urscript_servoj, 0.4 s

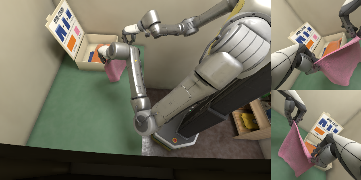R joints 32 13 -53 108 4 -76 42, 593 62 1037, 16 8 -98, 88 44 18, 1, tips 16 36 134, 25 51 135, 2 54 137, -11 50 131. L joints 14 37 -27 121 16 -71 34, 601 251 1038, 16 -3 -99, -97 19 -17, 0, tips 17 -43 135, 26 -54 135, 7 -54 136, -11 -52 131. Torso joints 913. Base. Camera 163 632 1654, 26 -43 -87, -83 -56 3
servoj([0.5590, 0.2316, -0.9189, 1.8814, 0.0634, -1.3260, 0.7416]) # right
rq_move(253) # right
set_thumb([0.016, 0.036, 0.134]) # right
set_index([0.025, 0.051, 0.135]) # right
set_middle([0.002, 0.054, 0.137]) # right
set_ring([-0.011, 0.050, 0.131]) # right
servoj([0.2387, 0.6500, -0.4638, 2.1152, 0.2852, -1.2400, 0.5952]) # left
rq_move(255) # left
set_thumb([0.017, -0.043, 0.135]) # left
set_index([0.026, -0.054, 0.135]) # left
set_middle([0.007, -0.054, 0.136]) # left
set_ring([-0.011, -0.052, 0.131]) # left
set_torso([0.913])
set_base([0.000, 0.000, 0.0000])

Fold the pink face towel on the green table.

servoj([0.5783, 0.2279, -0.9036, 1.9009, 0.0774, -1.3656, 0.7410]) # right
rq_move(255) # right
set_thumb([0.020, 0.068, 0.120]) # right
set_index([0.020, 0.034, 0.126]) # right
set_middle([0.005, 0.042, 0.130]) # right
set_ring([-0.011, 0.051, 0.131]) # right
servoj([0.2531, 0.6618, -0.4478, 2.1409, 0.3008, -1.2616, 0.5991]) # left
set_thumb([0.022, -0.077, 0.118]) # left
set_index([0.020, -0.034, 0.126]) # left
set_middle([0.006, -0.041, 0.129]) # left
set_ring([-0.011, -0.051, 0.131]) # left
set_base([0.000, 0.000, -0.0002])
